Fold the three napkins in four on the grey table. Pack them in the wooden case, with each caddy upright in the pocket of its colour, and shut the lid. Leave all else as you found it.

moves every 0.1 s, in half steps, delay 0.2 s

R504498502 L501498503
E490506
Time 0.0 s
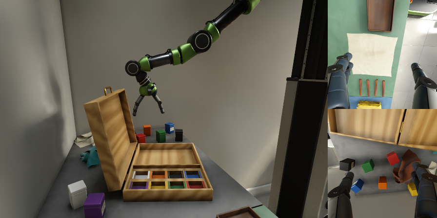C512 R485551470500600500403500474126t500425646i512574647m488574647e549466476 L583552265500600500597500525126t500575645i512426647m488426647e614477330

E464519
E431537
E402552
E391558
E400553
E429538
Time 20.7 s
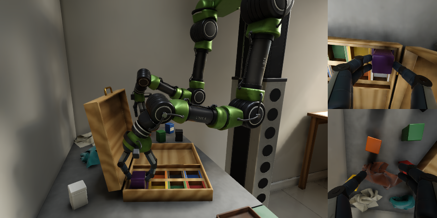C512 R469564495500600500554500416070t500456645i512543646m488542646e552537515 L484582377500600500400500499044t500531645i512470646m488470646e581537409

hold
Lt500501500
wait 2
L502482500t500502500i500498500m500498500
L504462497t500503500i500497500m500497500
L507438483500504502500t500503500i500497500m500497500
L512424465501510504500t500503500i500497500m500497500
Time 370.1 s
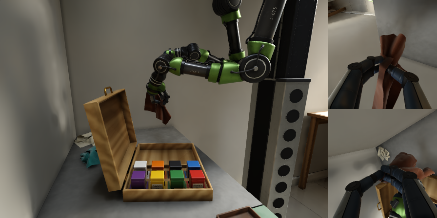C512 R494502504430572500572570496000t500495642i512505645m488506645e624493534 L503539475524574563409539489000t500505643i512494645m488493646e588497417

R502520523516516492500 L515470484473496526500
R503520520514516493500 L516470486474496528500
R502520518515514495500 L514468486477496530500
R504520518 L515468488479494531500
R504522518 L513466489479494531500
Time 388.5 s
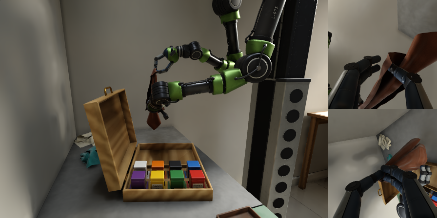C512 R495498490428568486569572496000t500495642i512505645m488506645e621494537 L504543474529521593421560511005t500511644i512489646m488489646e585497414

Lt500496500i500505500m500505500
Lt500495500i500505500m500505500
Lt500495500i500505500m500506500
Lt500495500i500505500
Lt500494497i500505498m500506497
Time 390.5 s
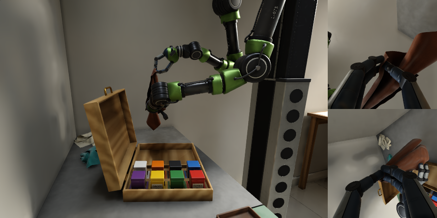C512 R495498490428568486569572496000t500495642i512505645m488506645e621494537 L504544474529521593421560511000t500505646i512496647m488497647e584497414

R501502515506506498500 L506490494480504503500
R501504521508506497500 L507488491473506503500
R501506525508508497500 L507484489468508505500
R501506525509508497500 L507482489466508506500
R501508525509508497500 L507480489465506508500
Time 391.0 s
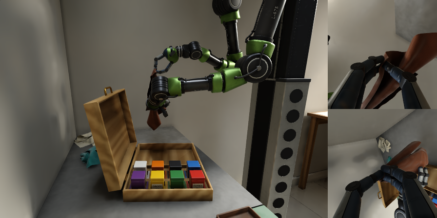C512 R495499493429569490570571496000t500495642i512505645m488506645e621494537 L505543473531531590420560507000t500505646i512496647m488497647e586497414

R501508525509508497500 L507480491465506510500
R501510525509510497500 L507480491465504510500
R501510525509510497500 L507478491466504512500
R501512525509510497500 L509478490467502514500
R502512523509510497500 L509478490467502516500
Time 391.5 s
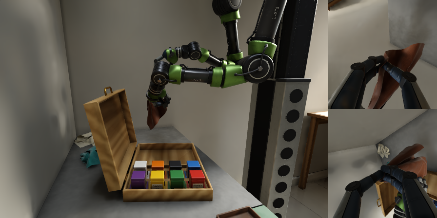C512 R494501498430572498572570496000t500495642i512505645m488506645e621494536 L505540471532552579417556496000t500505646i512496647m488497647e588497415

R502514523511510496500 L508478493467502516500
R502514523511510496500 L508476493468500518500
R502514523509508497500 L507476495469500520500
R502514523509508497500 L509476495471498521500
R503514520509508497500 L509474495472498523500
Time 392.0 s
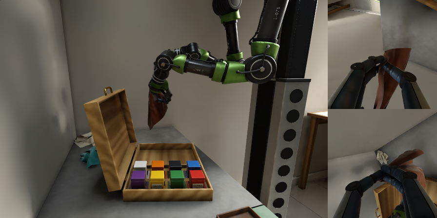C512 R494503502432573506573568496000t500495642i512505645m488506645e620494536 L506536469526570567412546487000t500505646i512496647m488497648e591498415

R503516520509510497500 L509474497473498525500
R504516518509510497500 L508474497475498524500
R504518518509510497500 L508476497475496526500
R504516518509508497500 L508474497478496527500
R504518518 L508474499478496529500
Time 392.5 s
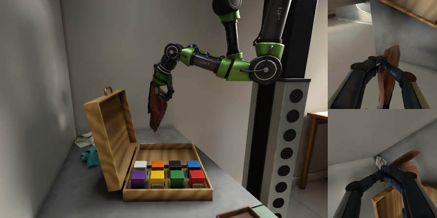C512 R495507507435574516575567496000t500495642i512505645m488506645e620495535 L507532468512585551406527478000t500505646i512496647m488497648e596499415

R504518518 L508474499479496531500
R505518515502502499500 L509474501481496530500
R505518515 L509474501482496532500
R505518515 L507474502484496531500
R505520513 L507474502484496533500
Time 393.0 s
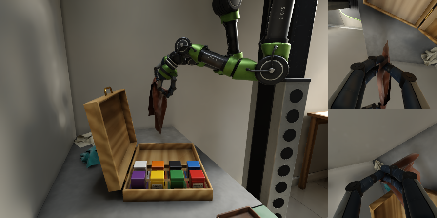C512 R495510510436574520575566496000t500495642i512505645m488506645e620494535 L508527467493592538404504473000t500505646i512496647m488497648e602499413

R505520513 L505474502487494534500
R506518511 L508476504489494534500
R506518511 L506476504489496536500
R506518511 L508476504491496535500
R506518511 L506476504491496535500
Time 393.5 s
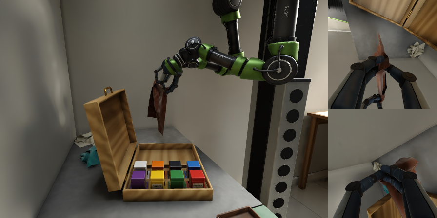C512 R495514513436574521575566496000t500495642i512505645m488506645e623494535 L508522467472591529407480470000t500505646i512496647m488496648e608499410

R505516509 L506480504494496530500
R506512506 L504484505495498523500
R503508503 L503490503497498516500
L503494501
hold
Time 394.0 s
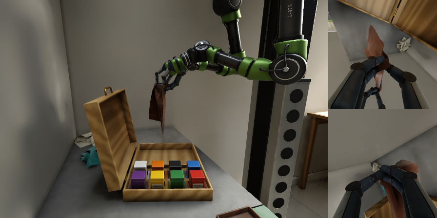C512 R496518515437574521575566496000t500495642i512505645m488506645e625493535 L508518468453585524413461470000t500505646i512496647m488496648e612498405

hold
hold
hold
hold
hold
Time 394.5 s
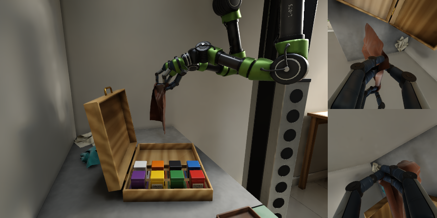C512 R496518515436574521575566496000t500495642i512505645m488506645e625493535 L508518468451584523415458470000t500504646i512496647m488496648e613498404

hold
hold
hold
hold
hold
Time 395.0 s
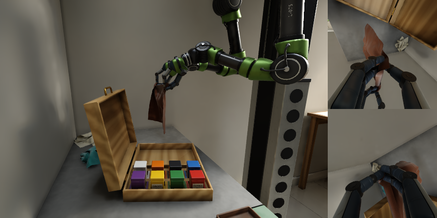C512 R496518515436574521575566496000t500495642i512505645m488506645e625493535 L508518468451584523414458470000t500504646i512496647m488496648e613498404

hold
hold
hold
R502498499496504499500
R502500499492508501500
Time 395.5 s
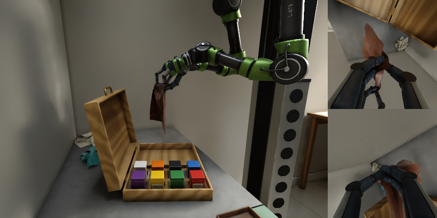C512 R496518515436574521575566496000t500495642i512505645m488506645e625493535 L508518468451584523414458470000t500504646i512496647m488496648e613498404

R501500497484514502500 L502500499
R501500497479520501500
R501500497475524501500
R502500499472526499500 L502500499
R502500499472526499500 L502502499
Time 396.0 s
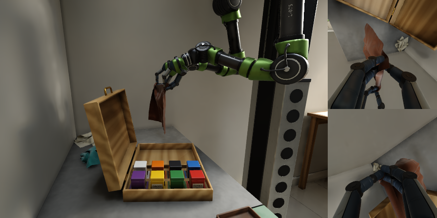C512 R496518515438576519574565485000t500495642i512505645m488506645e624493535 L508518468451584523414458470000t500504646i512496647m488496648e613498404

R502500499473526501500
R502500499473526501500
R504500499473526501500
R504500499470526500500 L502500499
R503500497470526500500
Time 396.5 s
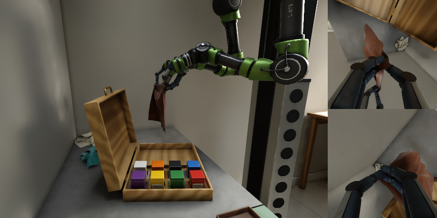C512 R496518515440579515569560460000t500495642i512505645m488506645e620494534 L508518468451584523414458470000t500504646i512496647m488496648e613498404

R501500497472526499500 L502502499
R502500499473526501500
R502500499473526501500
R502500499473526501500
R502500499473528501500m500492496 L502500499
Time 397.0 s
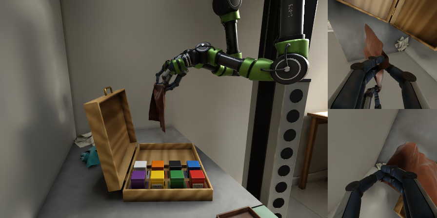C512 R496519514442581510560551438000t500495642i512505645m488506645e617495533 L508519468451584523414458470000t500504646i512496647m488496648e613498404

R502500499472528499500
R502502499472526499500 L502502499
R504502499472526499500
R502500499473526501500
R502500499473526501500
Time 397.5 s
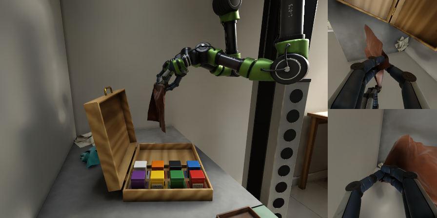C512 R497519514443582505547538420000t500495642i512505645m488506645e614496531 L508519468451584523414458470000t500504646i512496647m488496648e613498404

R502500499473526501500 L503500501
R504500499473526501500 L503502501
R504500499470526500500
R504500499470526500500
R502502499470526500500 L502500499
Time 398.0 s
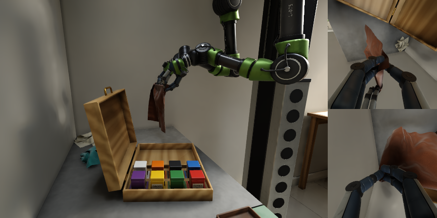C512 R497520514442582500531522408000t500495642i512505645m488506645e612497530 L508519468451584523414458469000t500504646i512496647m488496648e613498404

R502502499473526501500
R502502499473526501500
R504500499473526501500 L502502499
R504500499472526499500
R504500499472526499500
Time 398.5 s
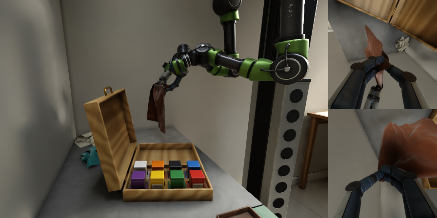C512 R497520513441581494515503401000t500495642i512505645m488506645e610497529 L508520468451584523414458470000t500504646i512496647m488496648e613498404

R502502499472526499500 L504500499
R502502499473526501500
R502500499473526501500 L504500499
R504500499473526501500
R504500499475522501500 L502500499
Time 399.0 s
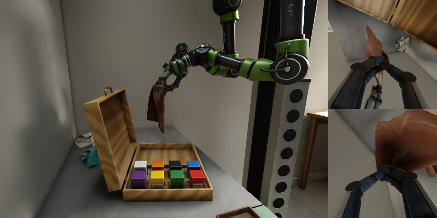C512 R497521513439579489497485401000t500495642i512505645m488506645e609498527 L508520468451584523414458470000t500504646i512496647m488496648e613498404

R503500501481518500500
R503500501487512500500 L502500499
hold
hold
R502498499
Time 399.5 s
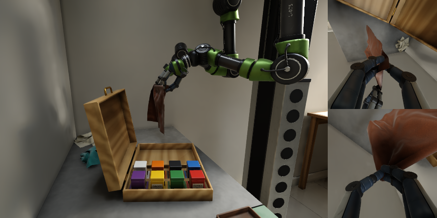C512 R497521513437577487485471405000t500495642i512505645m488506645e608498527 L508520468451584523414458470000t500504646i512496647m488496648e613498404

hold
hold
hold
hold
hold
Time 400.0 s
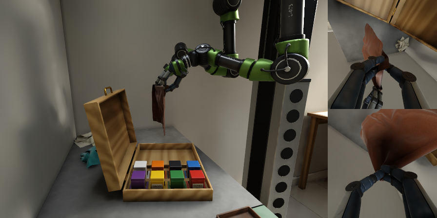C512 R497521513437577487484471406000t500495642i512505645m488506645e608498527 L508520468451584523414458470000t500504645i512496647m488496648e613498404

hold
hold
hold
hold
hold
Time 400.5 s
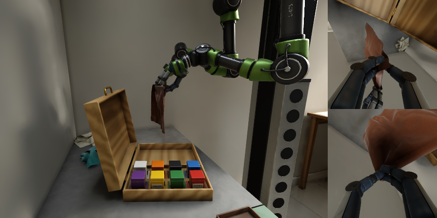C512 R497521513437577487484471406000t500495642i512505645m488506645e608498527 L508520468451584523414458470000t500504645i512496647m488496648e613498404

hold
hold
hold
hold
hold
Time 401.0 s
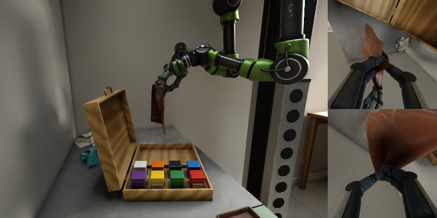C512 R497521513437577487484471406000t500495642i512505645m488506645e608498527 L508520468451584523414458470000t500504646i512496647m488496648e613498404

hold
hold
hold
hold
hold
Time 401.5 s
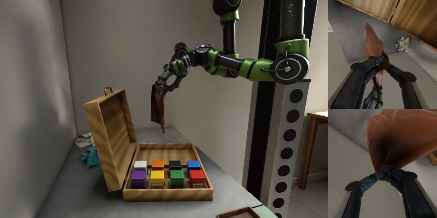C512 R497521513437577487484471406000t500495642i512505645m488506645e608498527 L508520468451584523414458470000t500504646i512496647m488496648e613498404

hold
hold
hold
hold
hold
